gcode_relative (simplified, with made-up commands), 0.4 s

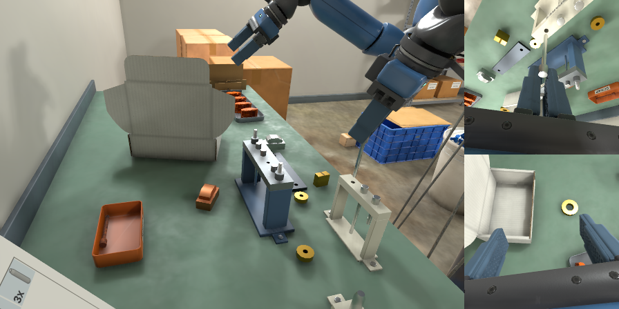R 608 -298 252, 72 -6 -69, 8 -98 17, 94. L 414 106 204, 26 -26 -93, 69 72 0, 11. Base. Camera 646 540 399, -4 -87 -49, -100 3 3

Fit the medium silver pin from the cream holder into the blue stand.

T2 G91 G1 X13.1 Y-1.3 Z7.9 A1.6 B0.9 C31.8 S0.3
